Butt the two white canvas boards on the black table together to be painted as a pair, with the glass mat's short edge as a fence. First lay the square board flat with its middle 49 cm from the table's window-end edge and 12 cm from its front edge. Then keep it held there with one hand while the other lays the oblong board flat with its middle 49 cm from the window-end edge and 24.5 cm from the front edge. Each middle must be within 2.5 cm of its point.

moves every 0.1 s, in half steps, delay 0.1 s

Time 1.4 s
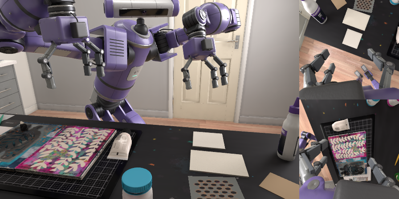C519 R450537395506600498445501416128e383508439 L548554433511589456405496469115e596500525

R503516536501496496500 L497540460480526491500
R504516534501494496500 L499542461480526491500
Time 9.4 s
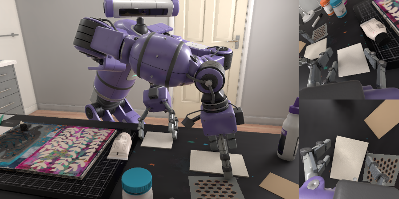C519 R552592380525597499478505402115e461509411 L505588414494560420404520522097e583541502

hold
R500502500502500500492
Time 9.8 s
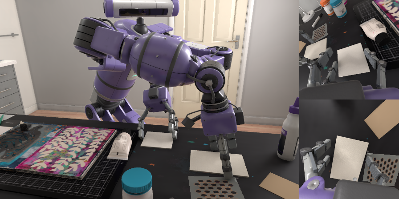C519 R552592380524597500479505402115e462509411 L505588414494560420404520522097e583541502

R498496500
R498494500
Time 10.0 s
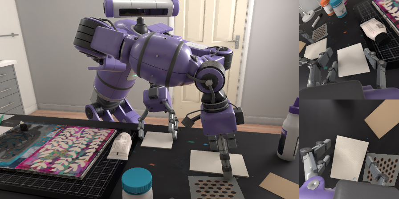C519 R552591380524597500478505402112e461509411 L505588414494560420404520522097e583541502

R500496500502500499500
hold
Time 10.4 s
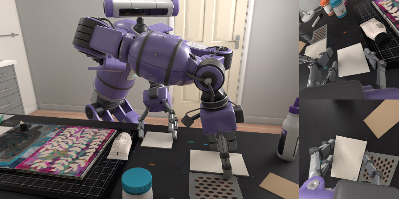C519 R552590380525597501478506403098e461509411 L505588414494560420404520522097e583541502

R500490500
R500484500
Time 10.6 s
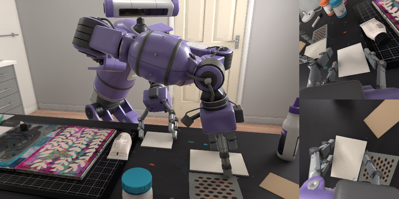C519 R552590380525597501478506403098e461509411 L505588414494560420404520522097e583541502

R500482500
R500488500
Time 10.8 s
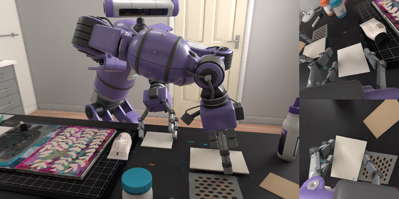C519 R552588380525597501478506403098e460508411 L505588414494560420404520522097e583541502

hold
hold
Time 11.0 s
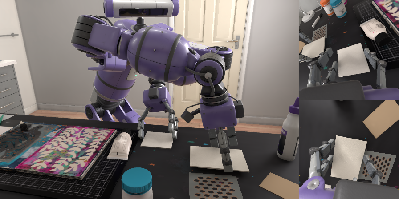C519 R552587380525597501478506403098e460508411 L505588414494560420404520522097e583541502

R493496496500506500500
R482494491500514500500
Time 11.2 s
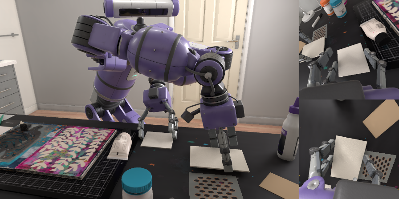C519 R551587380525597501478506403098e460508411 L505588414494560420404520522097e583541502

R472494489500522500500
R464496489500528500500
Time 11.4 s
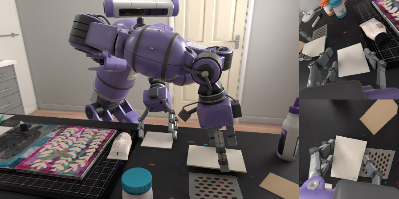C519 R549586379525597499471506404098e458507411 L505588414494560420404520522097e583541502

R459498492500532500500
R457500491500534500500
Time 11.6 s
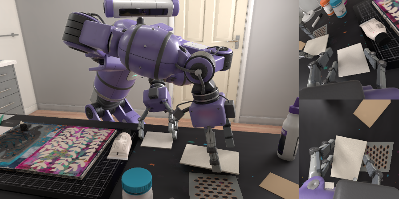C519 R545585378525597496460506409098e454506411 L505588414494560420404520522097e583541502

R455502491502534500500
R455500491501534502500e463500501
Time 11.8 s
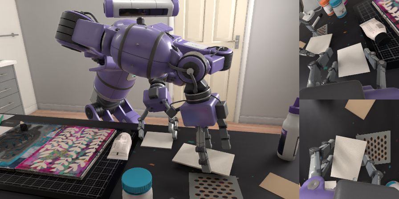C519 R540586377524597492448506415098e450505411 L505588414494560420404520522097e583541502

R454500493500536502500
R456502495500536500500
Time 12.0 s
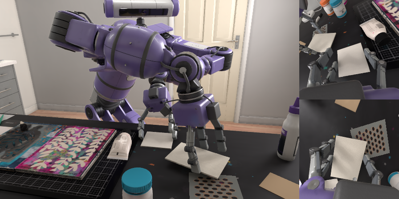C519 R535585376523597489437506423098e445505411 L505588414494560420404520522097e583541502

R456500495502534500500
R456500495502534500500
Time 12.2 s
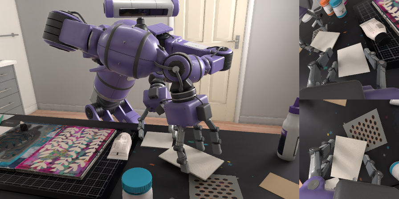C519 R530586375521597486427506432098e441504411 L505588414494560420404520522097e583541502

R456500495500536500500
R455500497500536502500
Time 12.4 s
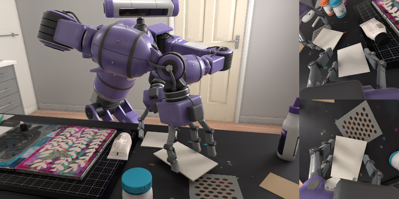C519 R525586375519597484418507443098e437504412 L505588414494560420404520522097e583541502

R455500499500534502500
R457502500500534500500
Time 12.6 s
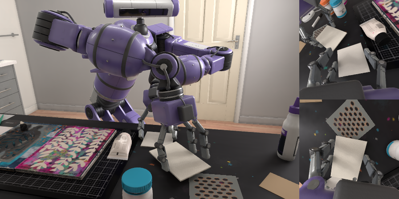C519 R520585374516597481411506455098e433504412 L505588414494560420404520522097e583541502

R457500500500536500500
R457500500502536500500
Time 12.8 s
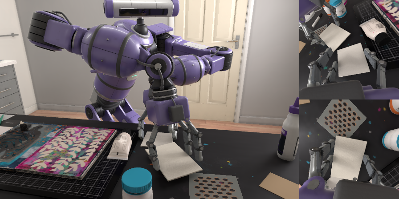C519 R515586374514597479406506467098e430504413 L505588414494560420404520522097e583541502

R458500502502534500500
R458500504500534502500
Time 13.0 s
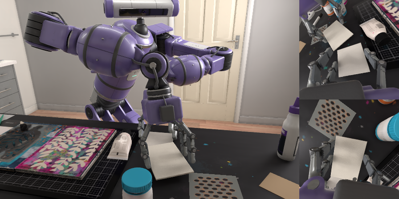C519 R510586374511597478402507481098e426504414 L505588414494560420404520522097e583541502

R460500504500536502500
R462502505500534500500
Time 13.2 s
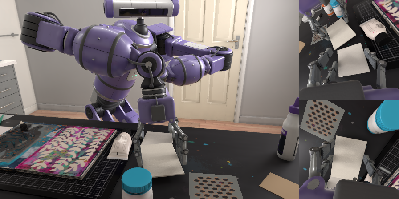C519 R505585375507597476400506494098e423505414 L505588414494560420404520522097e583541502

R466506506500532500500
R471512507502530500500
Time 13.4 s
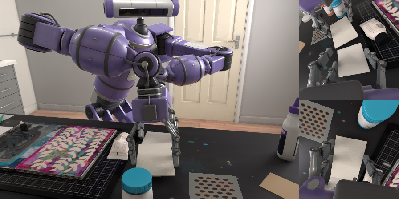C519 R501586376504597475401506508098e421505415 L505588414494560420404520522097e583541502

R483516504502520500500
R494518500500510500500
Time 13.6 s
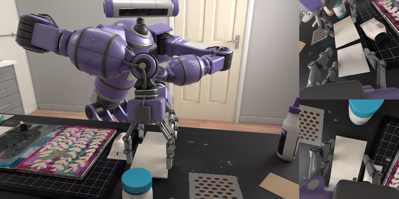C519 R498587376502597475402506518098e419506416 L505588414494560420404520522097e583541502

R498516500
R500512500500502500500
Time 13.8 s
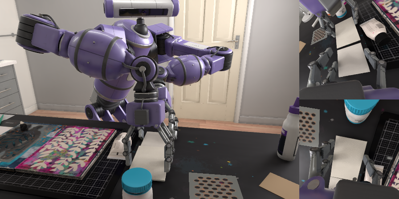C519 R498589376501597475402506521098e420506415 L505588414494560420404520522097e583541502

R500506500
R500502500
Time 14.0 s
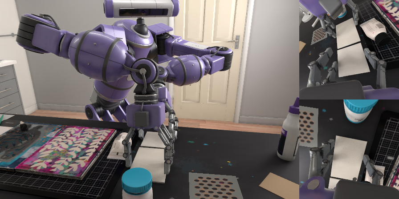C519 R498590376501597475403506522098e420506415 L505588414494560420404520522097e583541502

hold
hold
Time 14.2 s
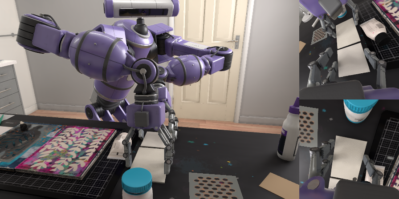C519 R498590376501597475403506522098e420506415 L505588414494560420404520522097e583541502

R501502504500502500500
R501500511500504500500
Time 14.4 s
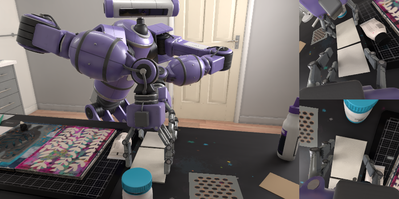C519 R498590377500597475403506522098e420506415 L505588414494560420404520522097e583541502

R501500511
R502500509500502500510
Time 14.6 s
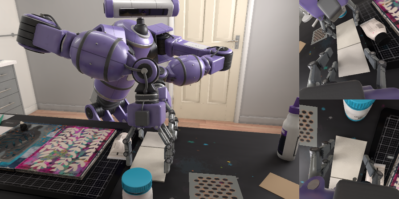C519 R498590378500597475403506523098e420506415 L505588414494560420404520522097e583541502

R501500504500502500506
hold
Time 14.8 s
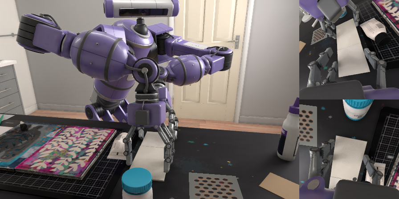C519 R498590378500597475403506524098e420506415 L505588414494560421404520522097e583541502

hold
hold
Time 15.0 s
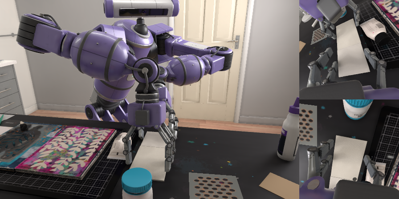C519 R498590379500597475403506524105e420506415 L505588414494560421404520522097e583541502

hold
hold
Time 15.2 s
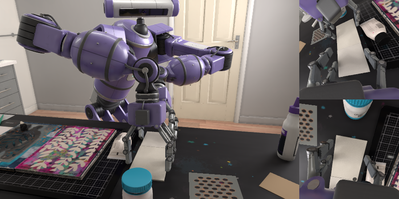C519 R498590379500597475403506524104e420506415 L505588414494560421404520522097e583541502

R502498499502500507500
R505496497503500513492
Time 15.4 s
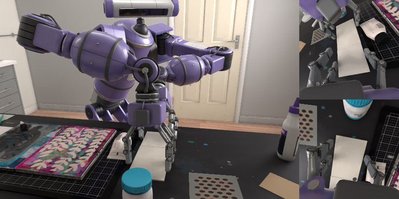C519 R498590379499597475403505524104e420506415 L505588414494560421404520522097e583541502

R505494497502500515500
R500494500503500511484
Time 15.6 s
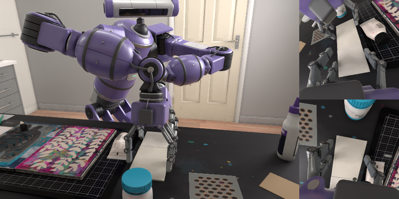C519 R499590379494597476403500524104e424505414 L505588414494560421404520522097e583541502

R493496502
R489496503500500502500
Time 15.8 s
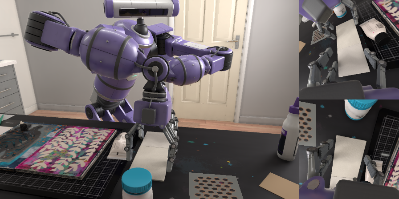C519 R499589379490597478403496524104e427504414 L505588414494560421404520522097e583541502

R489496503500500502500
R489498503
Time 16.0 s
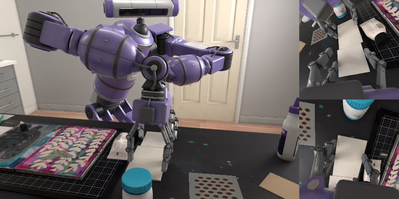C519 R497588379490597477403495524088e426504414 L505588414494560421404520522097e583541502

R493498502
R496498501
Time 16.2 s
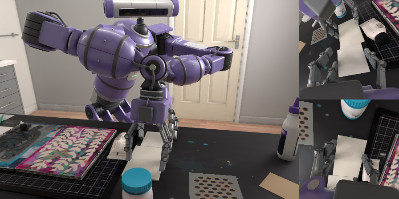C519 R496588380489597478403495524088e425504414 L505588414494560421404520522097e583541502

R504496499
R511494499
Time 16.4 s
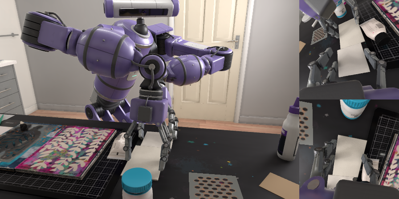C519 R496588380490597477403495524088e424505414 L505588414494560421404520522097e583541502

R509496498
hold
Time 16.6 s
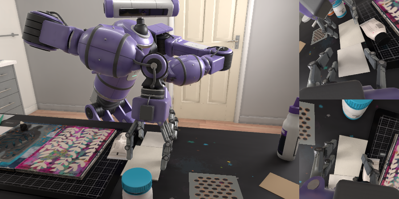C519 R497587379489597477403495524088e425504414 L505588414494560421404520522097e583541502

hold
R500484498 L500502500500500500510
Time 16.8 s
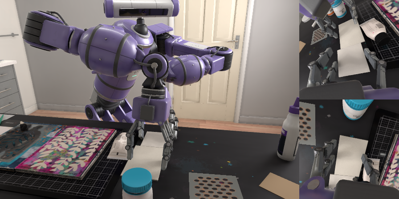C519 R497587379489597477403495524088e426504414 L505588414494560421404520522097e583541502

R500464498500500500540 L502500499500500500506
R500446500 L505496497500500506500
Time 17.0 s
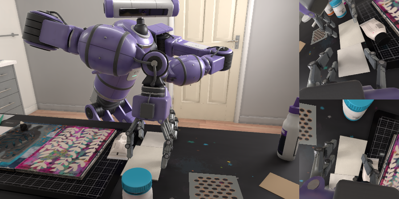C519 R498584379489597477403495524088e425504414 L505588414494560421404519522097e583541502

R493432502 L507494496502498515500
R483426504 L505492497502500515500
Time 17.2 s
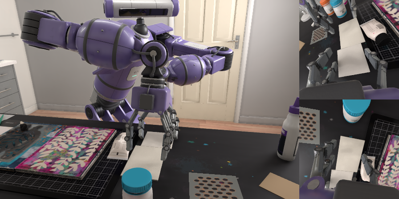C519 R497578379490597477403495524088e424504415 L506588414492561421404516522105e584541503

R469426507 L498494500501500511500
R456438510 L489496501
